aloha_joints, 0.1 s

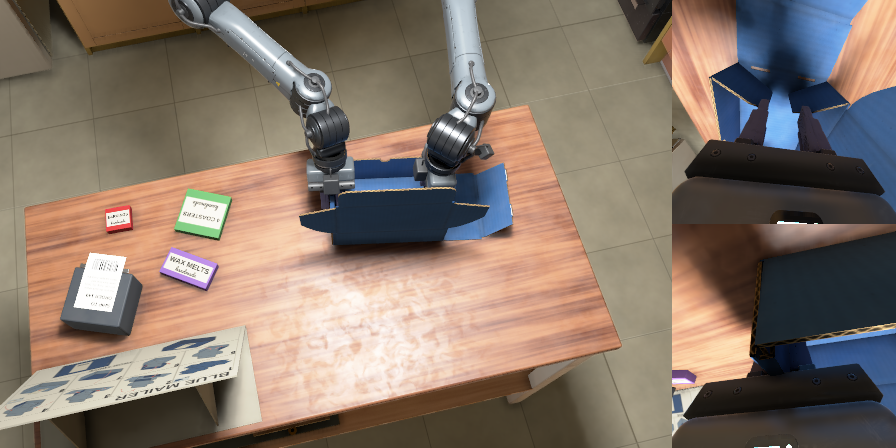R joints 1 8 -40 82 27 -58 27, 455 -112 24, 44 -9 -89, 20 98 0, 19. L joints 15 -5 -9 73 -37 -85 -54, 494 83 84, 2 -9 -100, 98 -19 4, 42. Torso joints 786. Base. Camera 1029 -225 1343, -38 8 -92, 25 97 -2
[0.263, -0.082, -0.165, 1.269, -0.647, -1.488, -0.936, 0.45, 0.020, 0.135, -0.691, 1.428, 0.469, -1.014, 0.472, 0.20, 0.786, 0.000, 0.000, 0.000]

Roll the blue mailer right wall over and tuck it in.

[0.163, 0.007, -0.236, 1.474, -0.596, -1.446, -0.847, 0.64, 0.022, 0.143, -0.731, 1.400, 0.515, -0.955, 0.474, 0.12, 0.785, 0.000, 0.000, 0.000]
